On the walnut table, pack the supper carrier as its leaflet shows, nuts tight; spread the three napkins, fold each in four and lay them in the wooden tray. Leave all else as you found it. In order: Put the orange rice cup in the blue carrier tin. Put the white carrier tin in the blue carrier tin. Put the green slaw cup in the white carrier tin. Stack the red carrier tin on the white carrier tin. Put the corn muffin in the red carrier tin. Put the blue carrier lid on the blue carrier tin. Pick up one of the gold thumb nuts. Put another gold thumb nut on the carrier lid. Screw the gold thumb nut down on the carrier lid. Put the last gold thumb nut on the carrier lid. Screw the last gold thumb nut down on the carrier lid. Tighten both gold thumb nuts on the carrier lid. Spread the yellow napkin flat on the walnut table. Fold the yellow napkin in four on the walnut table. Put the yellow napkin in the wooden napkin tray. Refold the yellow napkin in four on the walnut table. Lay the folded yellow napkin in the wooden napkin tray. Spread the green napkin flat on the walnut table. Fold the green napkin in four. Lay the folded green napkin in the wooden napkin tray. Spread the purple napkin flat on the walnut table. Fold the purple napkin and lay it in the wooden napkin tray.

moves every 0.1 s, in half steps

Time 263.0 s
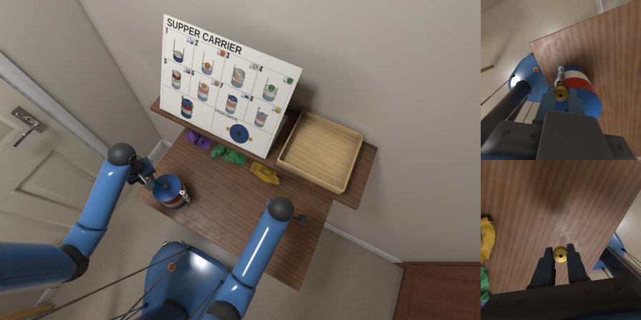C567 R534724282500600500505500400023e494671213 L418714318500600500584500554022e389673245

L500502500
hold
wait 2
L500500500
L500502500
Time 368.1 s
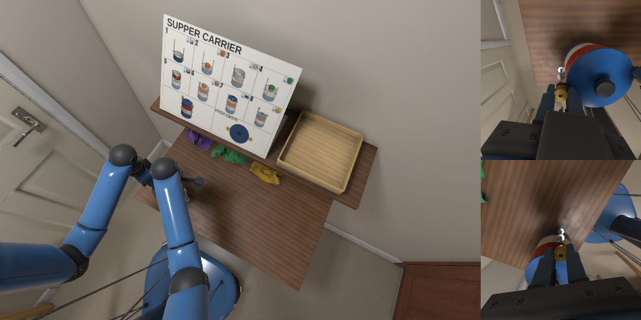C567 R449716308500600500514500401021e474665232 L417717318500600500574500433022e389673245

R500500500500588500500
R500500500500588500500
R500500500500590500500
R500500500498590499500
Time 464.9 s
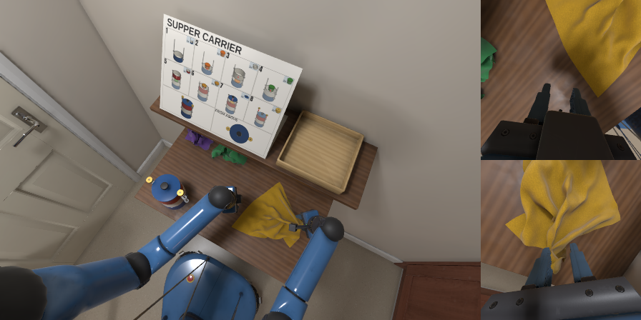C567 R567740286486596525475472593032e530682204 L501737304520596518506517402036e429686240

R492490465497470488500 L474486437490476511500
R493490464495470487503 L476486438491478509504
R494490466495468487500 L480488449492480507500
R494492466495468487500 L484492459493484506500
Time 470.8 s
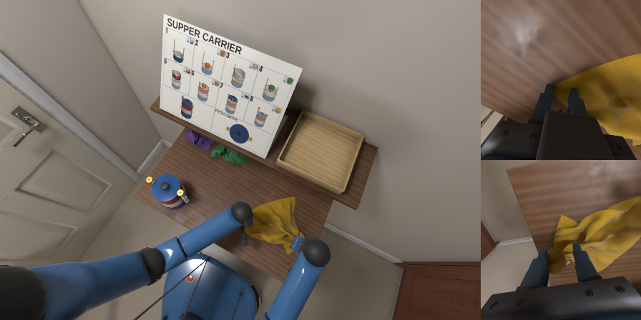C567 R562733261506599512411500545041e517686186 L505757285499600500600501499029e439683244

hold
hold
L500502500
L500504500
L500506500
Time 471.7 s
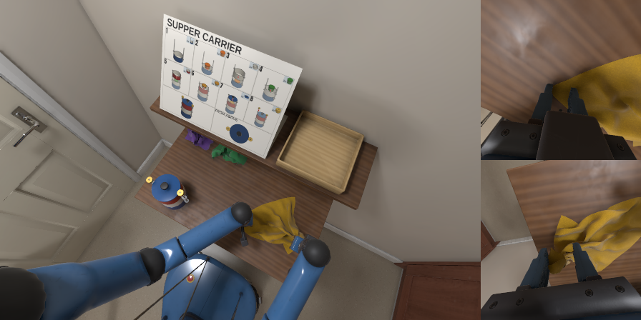C567 R562733261506599512411500545041e517686186 L506758285500600500600500499029e440683244

hold
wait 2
L498506499499500502496
hold
L498506499500500500495
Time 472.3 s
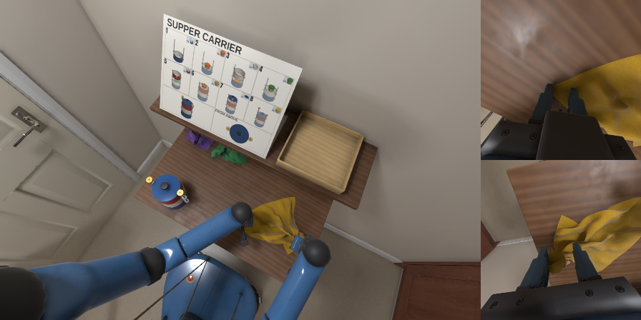C567 R562733261506599512411500545041e517686186 L506758285500600500600500499029e440683244

hold
L498506499499500502490
hold
L496506500499500502505
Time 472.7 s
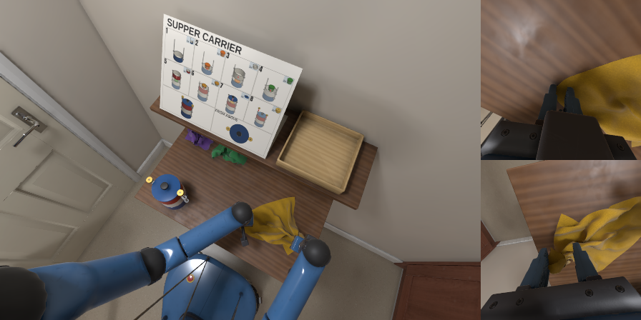C567 R562733261506599512411500545041e517686186 L506758285500600500600500499017e440683244

hold
hold
hold
L498508499500500500495
hold
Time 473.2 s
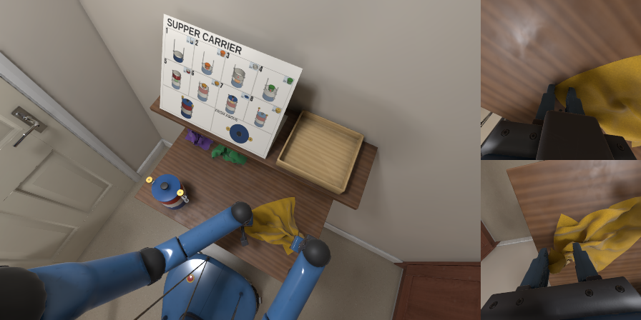C567 R562733261506599512411500545041e517686186 L506758285500600500600500499022e439683244

L498506499499500502500
hold
hold
hold
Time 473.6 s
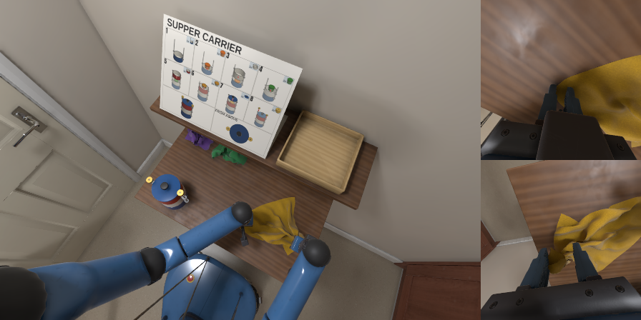C567 R562733261506599512411500545041e517686186 L506758285500600500600500499017e440683244

L496508498499500502497
hold
L496506498
hold
L496508498500500500495
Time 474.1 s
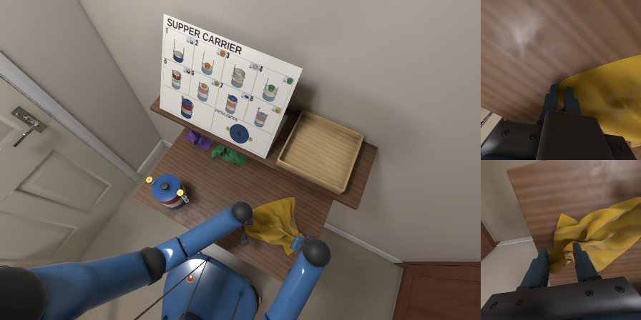C567 R562733261506599512411500545041e517686186 L506758285500600500600500499014e440683244

hold
hold
L496506498
L496506498499500502497
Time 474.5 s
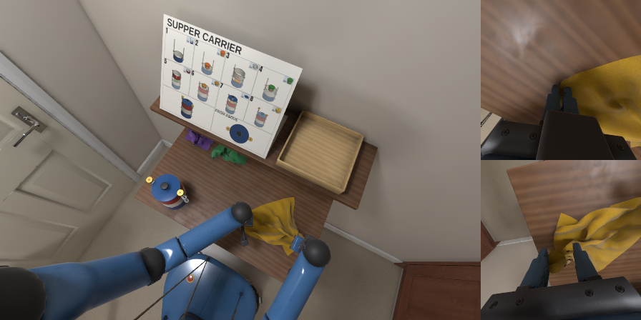C567 R562733261506599512411500545041e517686186 L506758285500600500600500499009e439683244

L496508498
L496508498499500502505
hold
hold
L496506498
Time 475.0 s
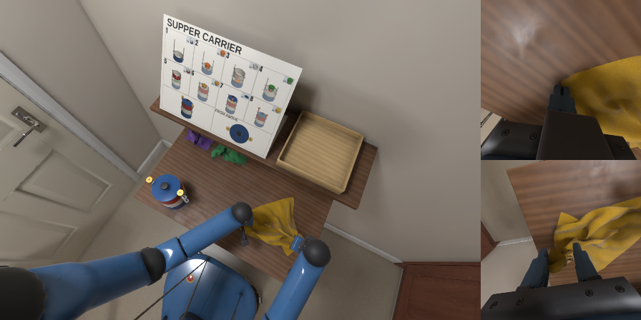C567 R562733261506599512411500545041e517686186 L506758285500600500600500499003e440683244

hold
L496508498
L496508498499500502497
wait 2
L496506498500500500505
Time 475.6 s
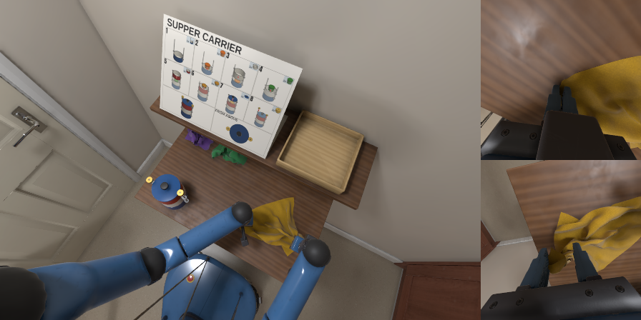C567 R562733261506599512411500545041e517686186 L506758285499600500600501499007e440683244

hold
L498508499499500502507
hold
hold
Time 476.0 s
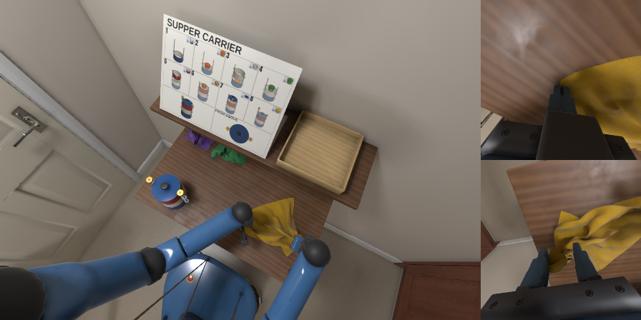C567 R562733261506599512411500545041e517686186 L506758285499600500600501499004e440683244

L496506498498500499497
hold
hold
hold
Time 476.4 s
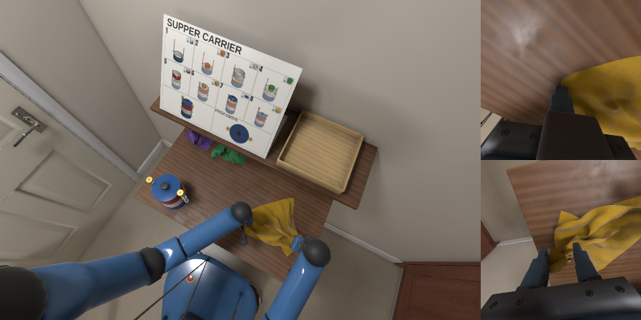C567 R562733261506599512411500545041e517686186 L506758285500600500600500499000e439683244

L498508499
hold
hold
L496506498
hold
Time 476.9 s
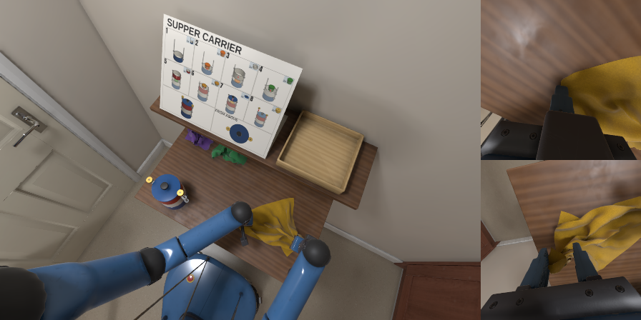C567 R562733261506599512411500545041e517686186 L506758285500600500600500499000e439683244

hold
hold
R501500503500498500500
R503502504499494497500
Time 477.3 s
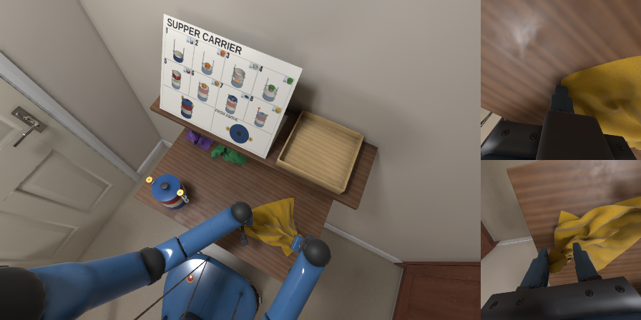C567 R562733261506599512410500544041e518686187 L506758285500600500600500499000e439683244

R505504509499490497500
R507506512499484497500
R509506518500478496500
R512508521500474496503
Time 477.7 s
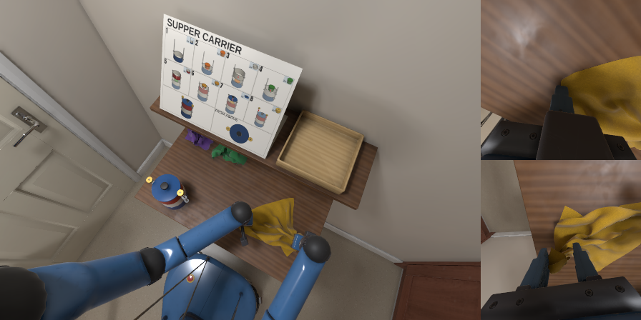C567 R564735264508599513405503532041e519686189 L506758285500600500600500499000e439683244

R514510522500470496500
R512510521501470494504
R511510523501470494500
R513510524501470494500
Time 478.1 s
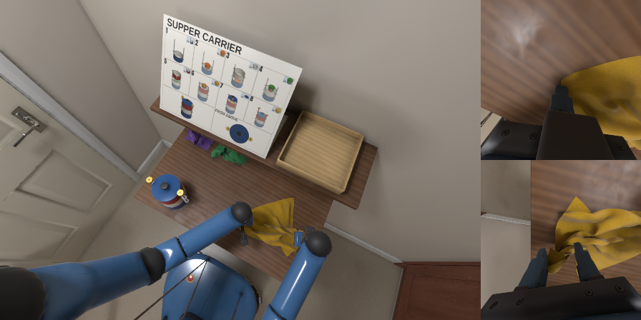C567 R567737269508599515401507509045e521686192 L506758285500600500600500499000e439683244

R514510522500470496500
R514510522498470495500
R514510522499470493500
R512510521501472494504
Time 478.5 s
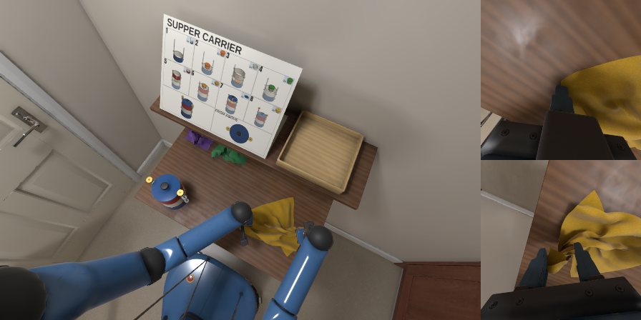C567 R570739274509598516402512486045e523685196 L506758285500600500600500499000e439683244

R512510521501472494500
R512508521500472496505
R509508518500476496500
R508506515500482496500
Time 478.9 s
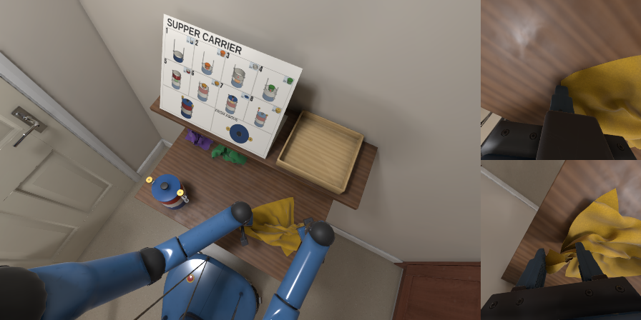C567 R572741278510598518407515467050e525684199 L506758285500600500600500499000e439683244

R505504509499488497500
R504502506501492498500
hold
hold
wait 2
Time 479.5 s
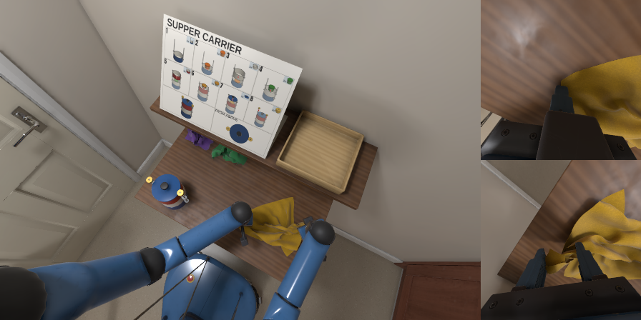C567 R573742279510598519409516463050e526684200 L506758285500600500600500499000e439683244

R502500501
R504500500
R509498500
R511498501
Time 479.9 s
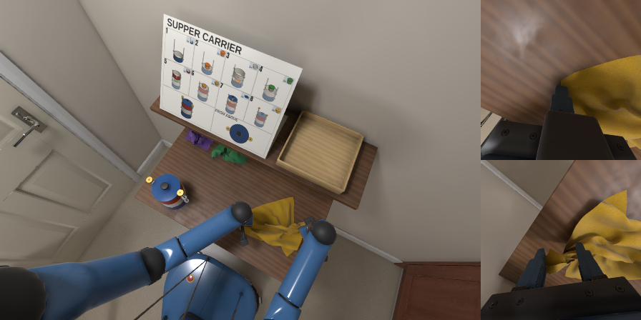C567 R574742279510598519409516463050e526684200 L506758285500600500600500499000e439683244

R511500501
R510500498
R510500498
R511500501
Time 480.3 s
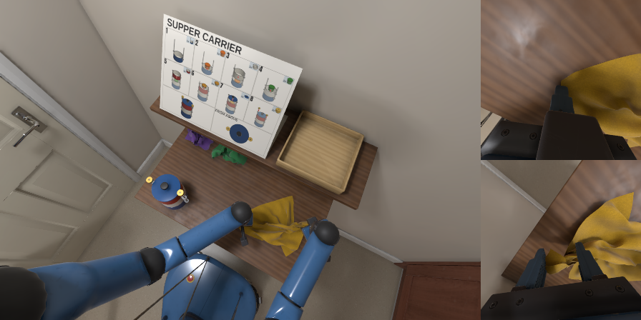C567 R577742279510598519408516463050e527684201 L506758285500600500600500499000e439683244

R511500501
R511498501
R512498499
R512500499
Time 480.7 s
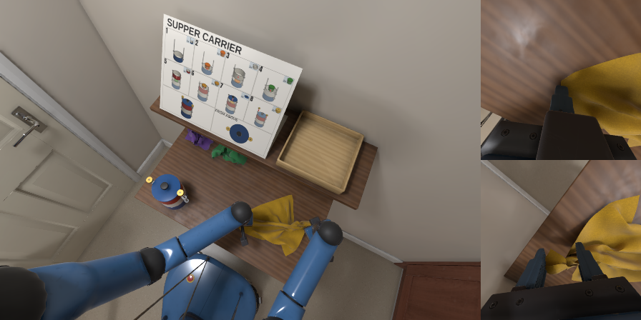C567 R579741279510598519408516463050e528683202 L506758285500600500600500499000e439683244

R511500501
R511498501
R509500500
R510500498
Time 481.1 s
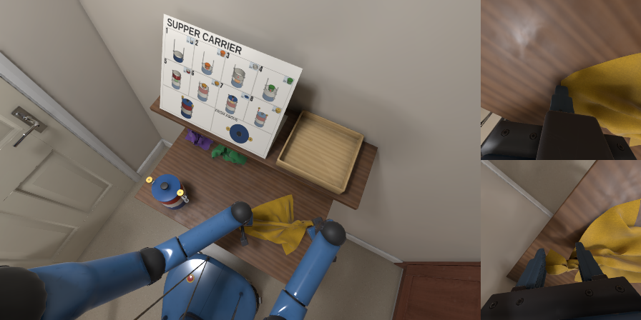C567 R581741279510598519409516463050e529683203 L506758285500600500600500499000e439683244

R512498499
R511498501
R511500501
R511500501
